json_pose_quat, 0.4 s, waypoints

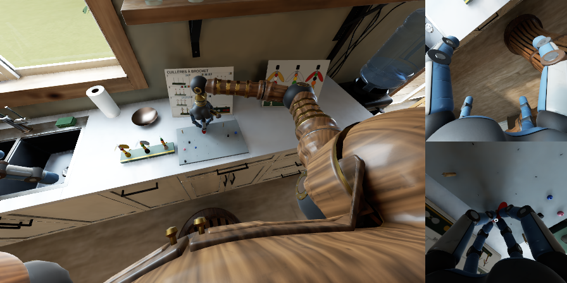R 659 -135 61, 0 0 -100, 11 99 0, 7, tips 0 -13 179, 23 0 179, 0 14 180, -23 0 179. L 265 360 484, 0 0 -100, 15 -99 0, 195, tips 0 110 179, 110 0 179, 0 -110 179, -110 0 179. Base. Camera 102 -20 749, 52 -17 -84, -30 -95 0
{"right": {"position": [0.659, -0.135, 0.061], "rotation": [0.000, -0.053, -0.999, 0.000], "gripper": 0.007, "thumb": [0.000, -0.013, 0.179], "index": [0.023, 0.000, 0.179], "middle": [0.000, 0.014, 0.180], "ring": [-0.023, 0.000, 0.179]}, "left": {"position": [0.265, 0.360, 0.484], "rotation": [0.000, 0.997, 0.073, 0.000], "gripper": 0.195, "thumb": [0.000, 0.110, 0.179], "index": [0.110, 0.000, 0.179], "middle": [0.000, -0.110, 0.179], "ring": [-0.110, 0.000, 0.179]}, "base": [0.000, 0.000, 0.000]}

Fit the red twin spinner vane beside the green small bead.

{"right": {"position": [0.659, -0.135, 0.081], "gripper": 0.000, "thumb": [0.000, -0.010, 0.178], "index": [0.024, 0.000, 0.178], "middle": [0.000, 0.010, 0.179], "ring": [-0.024, 0.000, 0.179]}}
